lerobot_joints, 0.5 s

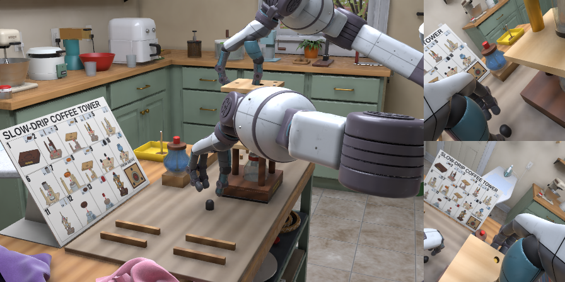R joints 149 13 -81 94 81 -94 74, 702 169 329, -7 0 -100, 99 11 -7, 61, tips 22 17 153, 34 99 155, 9 99 154. L joints -19 107 56 119 76 -53 37, 705 343 80, 0 0 -100, -97 24 0, 37, tips 22 -29 153, 33 -86 154, 9 -87 154. Torso joints 275. Base. Camera 158 1355 559, 45 -84 -30, -88 -47 0
{"right_j1.pos": 149.1, "right_j2.pos": 13.4, "right_j3.pos": -80.6, "right_j4.pos": 93.9, "right_j5.pos": 81.2, "right_j6.pos": -94.2, "right_j7.pos": 74.1, "right_grip.pos": 51, "right_thumb_x.pos": 21.5, "right_thumb_y.pos": 17.3, "right_thumb_z.pos": 153.0, "right_index_x.pos": 33.6, "right_index_y.pos": 98.7, "right_index_z.pos": 154.6, "right_middle_x.pos": 9.3, "right_middle_y.pos": 98.9, "right_middle_z.pos": 154.1, "left_j1.pos": -19.1, "left_j2.pos": 106.7, "left_j3.pos": 55.6, "left_j4.pos": 119.0, "left_j5.pos": 76.2, "left_j6.pos": -53.0, "left_j7.pos": 36.9, "left_grip.pos": 31, "left_thumb_x.pos": 21.5, "left_thumb_y.pos": -29.5, "left_thumb_z.pos": 153.1, "left_index_x.pos": 33.3, "left_index_y.pos": -86.3, "left_index_z.pos": 154.3, "left_middle_x.pos": 8.9, "left_middle_y.pos": -86.8, "left_middle_z.pos": 154.3, "t1.pos": 275.3, "forward.pos": 0.0, "left.pos": 0.0, "turn_left.pos": 0.0}

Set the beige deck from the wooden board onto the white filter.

{"right_j1.pos": 148.5, "right_j2.pos": 13.7, "right_j3.pos": -81.8, "right_j4.pos": 95.2, "right_j5.pos": 80.7, "right_j6.pos": -93.0, "right_j7.pos": 75.2, "right_grip.pos": 39, "right_thumb_x.pos": 23.5, "right_thumb_y.pos": 37.3, "right_thumb_z.pos": 150.0, "right_index_x.pos": 33.1, "right_index_y.pos": 88.9, "right_index_z.pos": 153.6, "right_middle_x.pos": 7.3, "right_middle_y.pos": 88.9, "right_middle_z.pos": 152.1, "left_j1.pos": -19.1, "left_j2.pos": 106.7, "left_j3.pos": 55.5, "left_j4.pos": 119.0, "left_j5.pos": 76.2, "left_j6.pos": -53.0, "left_j7.pos": 36.9, "left_grip.pos": 31, "left_thumb_x.pos": 21.5, "left_thumb_y.pos": -29.4, "left_thumb_z.pos": 152.7, "left_index_x.pos": 33.3, "left_index_y.pos": -86.4, "left_index_z.pos": 154.2, "left_middle_x.pos": 8.9, "left_middle_y.pos": -86.9, "left_middle_z.pos": 154.2, "t1.pos": 275.6, "forward.pos": 0.0, "left.pos": 0.1, "turn_left.pos": 0.0}
